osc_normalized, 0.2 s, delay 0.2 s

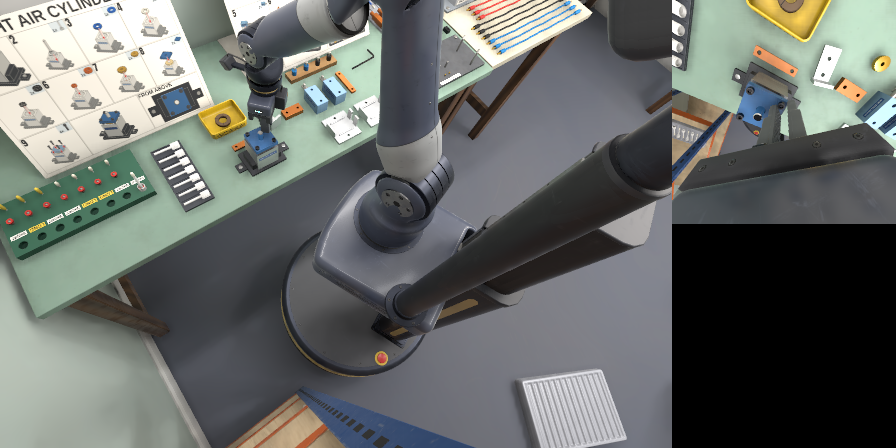R 419 -35 897, 0 1 -100, 38 -93 -1, 13. Base. Camera 75 399 1608, 10 -40 -91, -85 -51 13

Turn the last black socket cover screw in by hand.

[-0.064, 0.004, -0.006, 0.000, 0.000, 0.000, 0.79, 0.000, -0.001, -0.001]
